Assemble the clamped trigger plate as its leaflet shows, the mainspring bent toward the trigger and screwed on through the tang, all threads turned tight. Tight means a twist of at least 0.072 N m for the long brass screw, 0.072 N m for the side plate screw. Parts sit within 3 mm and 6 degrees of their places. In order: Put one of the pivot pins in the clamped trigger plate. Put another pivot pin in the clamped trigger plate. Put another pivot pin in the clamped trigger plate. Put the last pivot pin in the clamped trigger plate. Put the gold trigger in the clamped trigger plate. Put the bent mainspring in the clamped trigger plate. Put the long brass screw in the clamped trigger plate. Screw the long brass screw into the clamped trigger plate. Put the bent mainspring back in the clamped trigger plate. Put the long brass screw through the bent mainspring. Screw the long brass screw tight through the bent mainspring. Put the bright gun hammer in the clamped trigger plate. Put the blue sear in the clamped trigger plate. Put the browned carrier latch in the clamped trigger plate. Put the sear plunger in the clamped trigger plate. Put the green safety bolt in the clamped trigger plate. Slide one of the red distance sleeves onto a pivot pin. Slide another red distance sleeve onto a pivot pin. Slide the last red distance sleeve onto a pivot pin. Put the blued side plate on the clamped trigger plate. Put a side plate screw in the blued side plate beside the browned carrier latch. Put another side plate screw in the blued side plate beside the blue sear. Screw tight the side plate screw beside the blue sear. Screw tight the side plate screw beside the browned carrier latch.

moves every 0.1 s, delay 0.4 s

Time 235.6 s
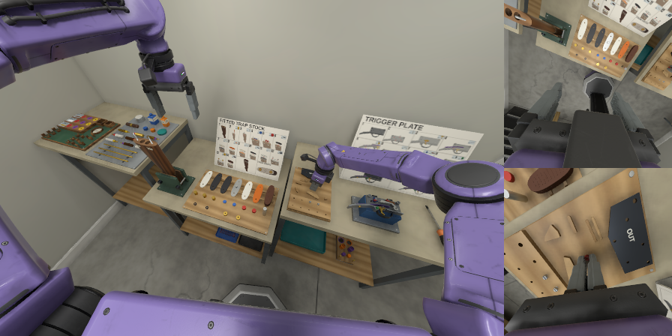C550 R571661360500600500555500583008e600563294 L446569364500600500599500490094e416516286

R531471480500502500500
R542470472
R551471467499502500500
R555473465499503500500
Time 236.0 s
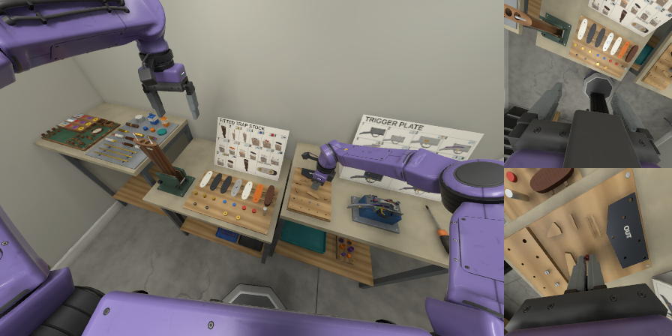C550 R573656359500600500555500583008e603560291 L446569364500600500599500490094e416516286

R557475464499503500500
R558477463499503500500
R558480463499503499500
R557482464499503499500e524501450
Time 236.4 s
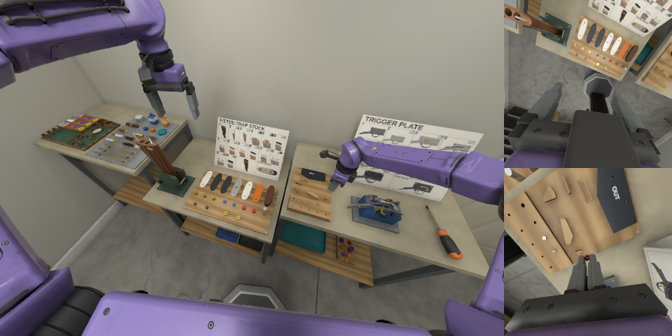C550 R589646349500600501557499582008e615553278 L446569364500600500599500490094e416516286

R553486466e520506454
R546491470499502500500e516510460
R536498476e511510470
R527503483e507509480
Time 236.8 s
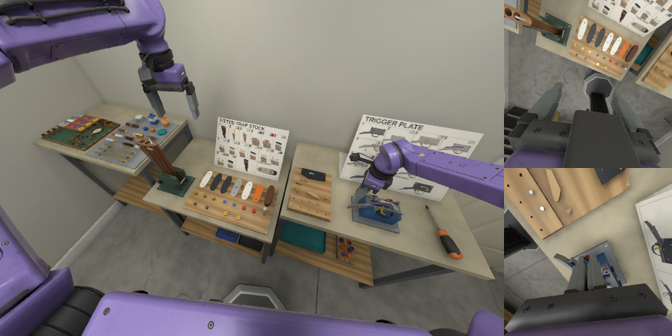C550 R611638334500600501561499579008e626552259 L446569364500600500599500490094e416516286

R516504490499501499500e504507489
Re502504495
hold
hold
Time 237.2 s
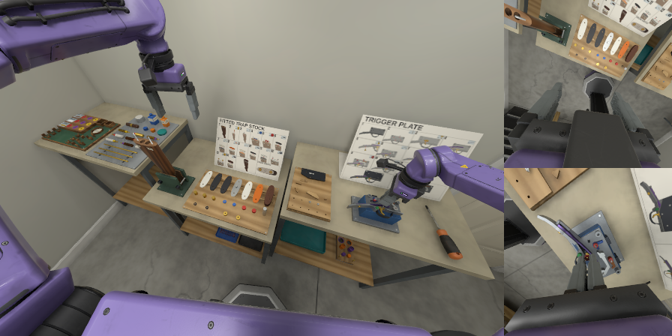C550 R623637327500600500562500579008e630556247 L446569364500600500599500490094e415516286

R501505500
R501510499
R501512499
R501510500
R500507500
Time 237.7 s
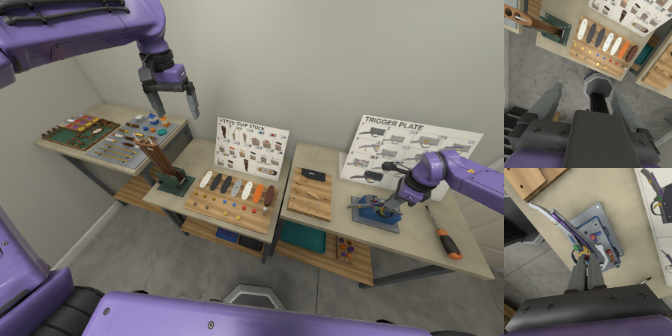C550 R625638326500600500562500578008e631557246 L446569364500600500599500490094e416516286

R500506500
R500504500
hold
hold
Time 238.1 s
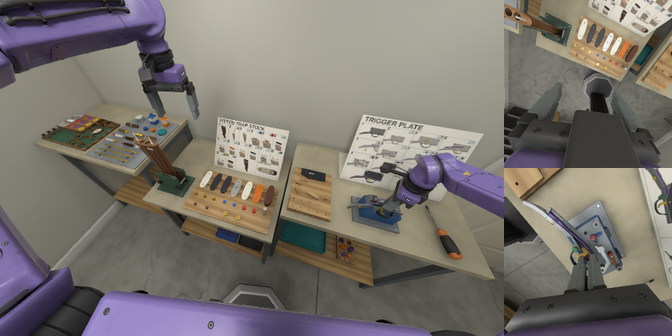C550 R625641326500600500562500578008e631557247 L446569364500600500599500490094e415516286

R500500500
hold
hold
R500501500
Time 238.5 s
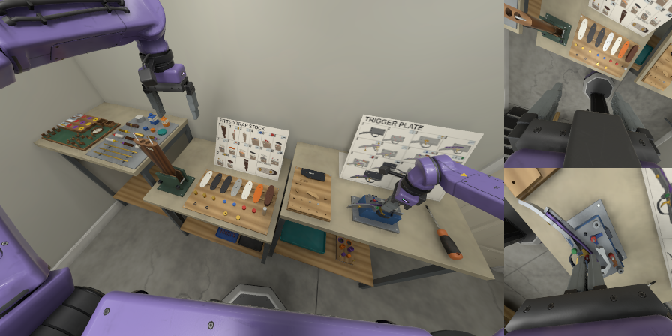C550 R625642326500600500562500578008e631558247 L446569364500600500599500490094e416516286

R500502500
R500502500
R500501500500500500510
R500500500500500500505
hold
